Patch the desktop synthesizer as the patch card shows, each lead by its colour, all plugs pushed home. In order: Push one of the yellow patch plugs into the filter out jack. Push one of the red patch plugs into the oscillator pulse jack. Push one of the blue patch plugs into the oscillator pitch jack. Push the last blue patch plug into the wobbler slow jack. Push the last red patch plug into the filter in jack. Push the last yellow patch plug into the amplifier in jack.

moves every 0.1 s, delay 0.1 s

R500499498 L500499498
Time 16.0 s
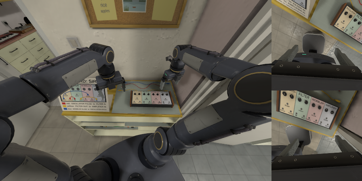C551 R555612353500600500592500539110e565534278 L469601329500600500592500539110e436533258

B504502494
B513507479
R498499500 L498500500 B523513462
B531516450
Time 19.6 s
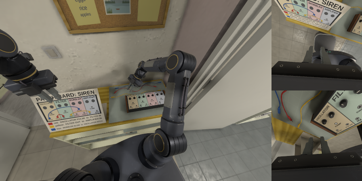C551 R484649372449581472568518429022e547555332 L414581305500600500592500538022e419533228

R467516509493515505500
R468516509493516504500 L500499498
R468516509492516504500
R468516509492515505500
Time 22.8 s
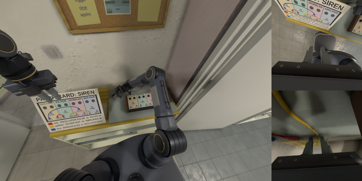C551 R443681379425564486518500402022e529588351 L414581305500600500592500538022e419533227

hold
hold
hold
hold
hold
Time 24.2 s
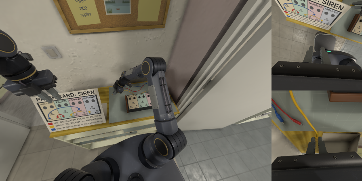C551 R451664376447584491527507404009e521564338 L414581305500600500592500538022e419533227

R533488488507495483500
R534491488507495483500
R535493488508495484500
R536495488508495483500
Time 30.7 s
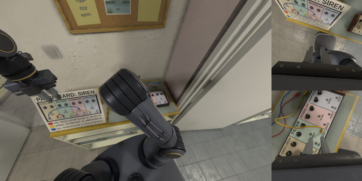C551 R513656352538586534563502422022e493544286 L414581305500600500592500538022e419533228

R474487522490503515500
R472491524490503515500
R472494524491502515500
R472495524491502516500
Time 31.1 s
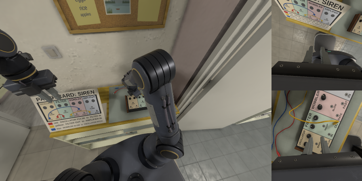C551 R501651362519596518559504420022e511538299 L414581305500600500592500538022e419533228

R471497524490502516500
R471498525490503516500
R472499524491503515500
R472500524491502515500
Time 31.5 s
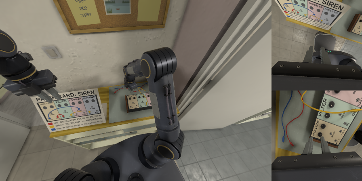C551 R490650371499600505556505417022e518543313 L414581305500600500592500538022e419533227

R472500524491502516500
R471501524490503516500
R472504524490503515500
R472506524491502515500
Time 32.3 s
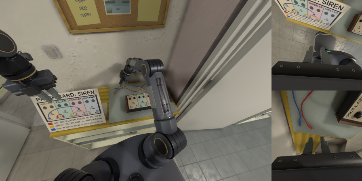C551 R463655394451584477547503412022e520569341 L414581305500600500592500538022e419533227

R483528510491502515500
R486528505492502514500
R490522501494502510500
R493516498496502507500
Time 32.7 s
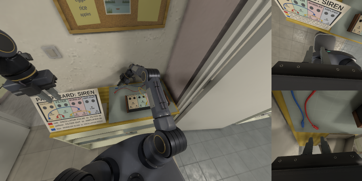C551 R456667398434568469544501410022e522590351 L414581305500600500592500538022e419533227

R496508498498501504500
hold
hold
hold
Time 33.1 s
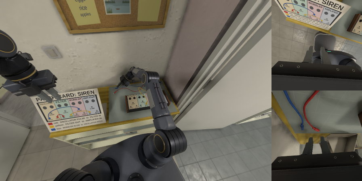C551 R455670398431564467543500410022e523596353 L414581305500600500592500538022e419533227

hold
R493506496500500500508
R485513492
R482518490
R485520491
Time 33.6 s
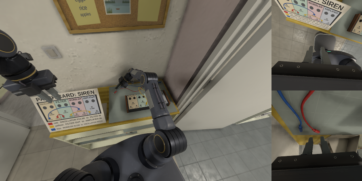C551 R451674396431564467543500410022e521598353 L414581305500600500592500538022e419533227

R489517493
R494512496
R498505498
hold
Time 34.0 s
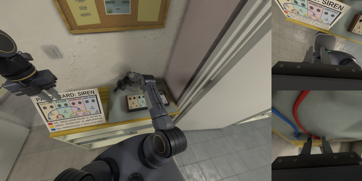C551 R446681394431564467543500410030e518603353 L414581305500600500592500538022e419533227

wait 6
R500499499500500500470
hold
hold
hold
hold
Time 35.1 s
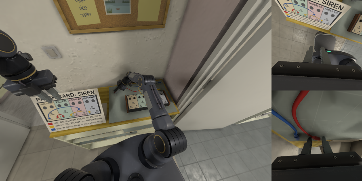C551 R446681394431564467543500410021e517603353 L414581305500600500592500538022e419533227

hold
hold
hold
R501493498502499498500
R502481497504498495500
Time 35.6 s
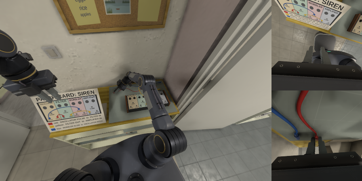C551 R446681394430564467543500409009e517603353 L414581305500600500592500538022e419533227

R504469496507497492500
R506463495509496489500
R508461493511496486500
R509462492512496486500
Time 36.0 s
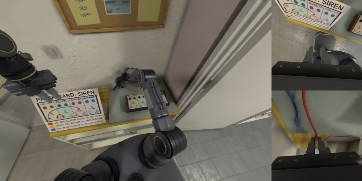C551 R447672393438572470546503411009e516588349 L414581305500600500592500538022e419533227

R511463490512495486500
R513465488511495486500
R517469485511495486500
R522473482512495486500
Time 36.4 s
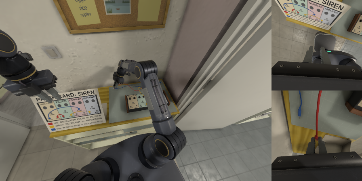C551 R451656389456588481553508415009e512567337 L414581305500600500592500538022e419533227

R526479478512495486500
R528485476511495486500
R530490476511495486500
R531494475511496486500
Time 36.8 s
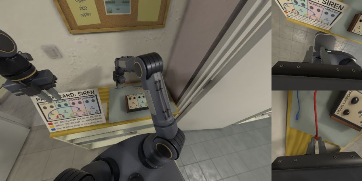C551 R463644380479598497562511422009e512551322 L414581305500600500592500538022e419533227

R531497473511496486500
R531499473511495486500
R531501474511495486500
R532502475512496486500
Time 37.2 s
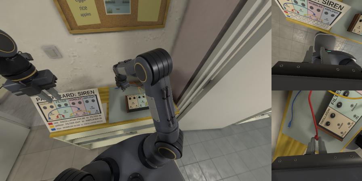C551 R476643368499599514569511429009e513541307 L414581305500600500592500538022e419533227

R532504474512496486500
R531506474511495486500
R530510476511495485500
R528516477512496486500
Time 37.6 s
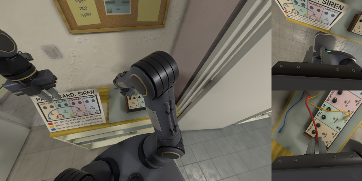C551 R488645359515594529575508434009e510536291 L414581305500600500592500538022e419533228

R524522481512496487500
R518527486511496487500
R512527491508496489500
R507523495505498494500
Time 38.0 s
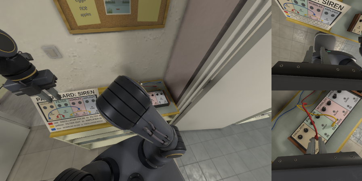C551 R500655350533581549581502442009e490544276 L414581305500600500592500538022e419533228

R504516497
R502507499500500500500
hold
hold
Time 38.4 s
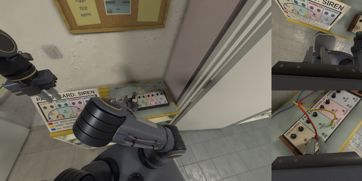C551 R502662349537576553582500443009e479553272 L414581305500600500592500538022e420533228

hold
R500500499502502501500
R500501500504504502500
R500501500504504502500
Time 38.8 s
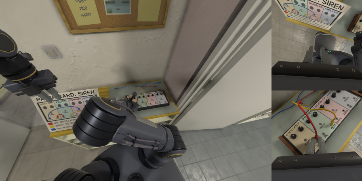C551 R502662349537576553582501442009e479554272 L414581305500600500592500538022e419533228

R500500500503503502500
R501500499502502501500
hold
hold
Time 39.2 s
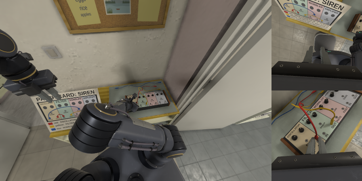C551 R501662349537575555579505439009e476556269 L414581305500600500592500538022e419533228

R501499500
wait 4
R502500500
hold
R501500499
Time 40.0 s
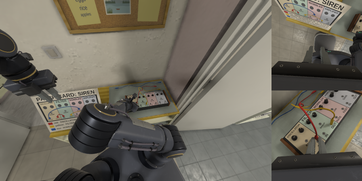C551 R502662349538575555579505438009e476556270 L414581305500600500592500538022e419533228

hold
R501501499
R501504499
R500505499
R500505500
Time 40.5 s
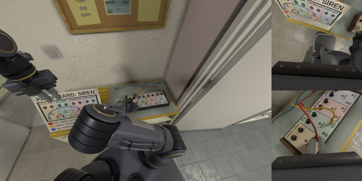C551 R502663349538575555579505438009e475557270 L414581305500600500592500538022e419533228

R501505500
R501506500
R501507500
hold
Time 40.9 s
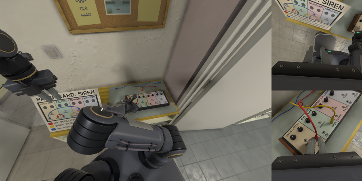C551 R501665349539574556578506438009e473559269 L414581305500600500592500538022e419533228

R501507500
hold
hold
R501502500
R501497500
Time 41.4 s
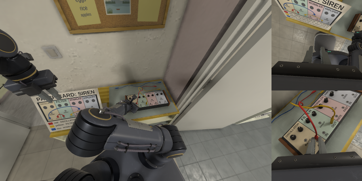C550 R501665349539573556579506438009e473560269 L414581305500600500592500538022e419533228

R502495501
hold
hold
R501499499
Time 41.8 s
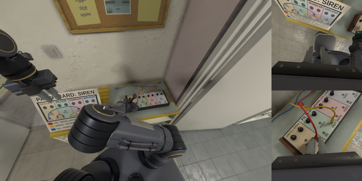C551 R501664349538575555579505438009e475558270 L414581305500600500592500538022e419533228

hold
R501499499
R500500498
R500502498
R501504499
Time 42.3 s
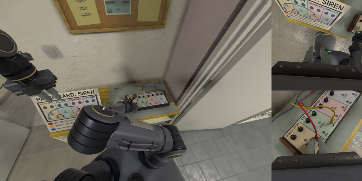C551 R501664348538575555579505438009e475558269 L414581305500600500592500538022e419533228

R501505500
R501505500
R501504500
hold
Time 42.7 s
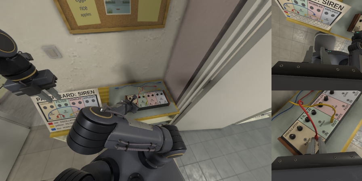C551 R501666348538574555579505438009e473560269 L414581305500600500592500538022e419533228

hold
R501505500499500501500
R501508500
R501510500498500501500
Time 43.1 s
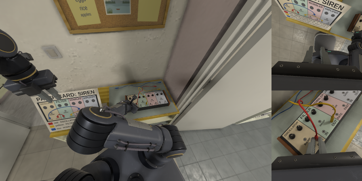C551 R501667349538574555578505438009e473560270 L414581305500600500592500538022e419533228

R501511500
R501512501497500502500
R502514501
R502515501496499503500
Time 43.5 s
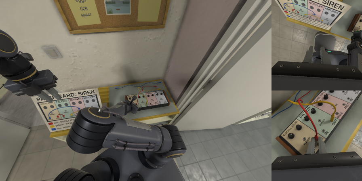C550 R501668349539574555578505438009e472562270 L414581305500600500592500538022e420533228

R501514501
R501512501
R501510501498500502500
R501506500499500502500
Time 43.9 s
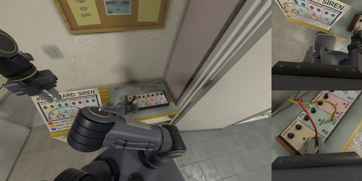C550 R501668349538575555579505438009e471562271 L414581305500600500592500538022e419533229

R501503500500500501500
R501502500
hold
hold
R501502500499500501513
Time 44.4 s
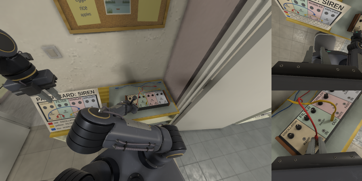C551 R501668349538574555578505438009e472562270 L414581305500600500592500538022e419533228

hold
hold
hold
R500498499
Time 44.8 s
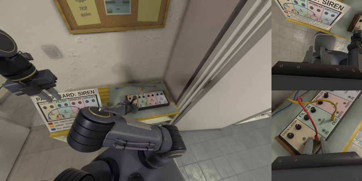C551 R501669349538575554578505438022e472562270 L414581305500600500592500538022e419533228

R495488493
R489477489499501502500e524473492
R486471494497503507500e539460507
R485471503494505512500e548457523
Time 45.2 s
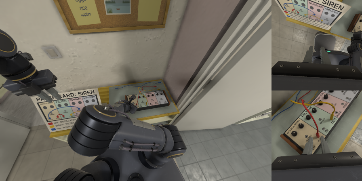C551 R498662346536577553578506437022e477556268 L414581305500600500592500538022e420533228

R487477513492507515500e547465535
R487483521491507515500e543476540
R487488526492507515500e537485542
R486492527492506515500e531492540
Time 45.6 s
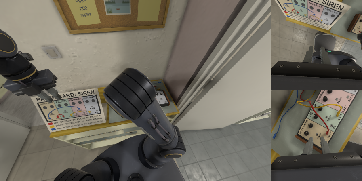C551 R491652353523589540568514429022e497540282 L414581305500600500592500538022e419533228

R485494528492506515500e527498539
R485495529492507516500
R485496529492507516500
R485497529492506515500
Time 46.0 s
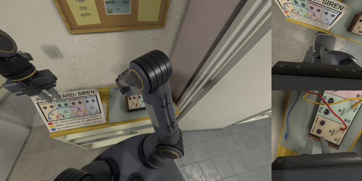C551 R484650365504596527557520420022e510539299 L414581305500600500592500538022e419533227

R485498530492506515500
R485499529493507516500
R485500529493507516500
R485500529492506516500
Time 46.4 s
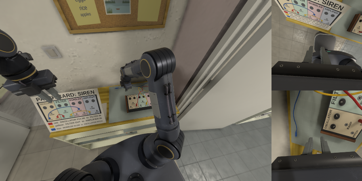C551 R478649377487598517545521413022e518543314 L414581305500600500592500538022e419533227

R485501529492506516500
R485502529492507515500
R485505528492507515500
R485507528492506516500
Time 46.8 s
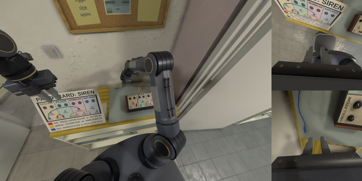C551 R470650392463593506529518406022e523552328 L414581305500600500592500538022e419533227

R487510526492506515500
R488514524492507515500
R488520520493507516500
R490524516493507515500
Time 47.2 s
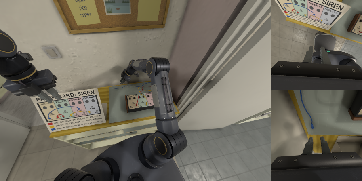C551 R464656403443582500516511402022e526566341 L414581305500600500592500538022e419533227

R490526511492506515500
R490525508493506514500
R493520504495505510500
R495514501497503507500
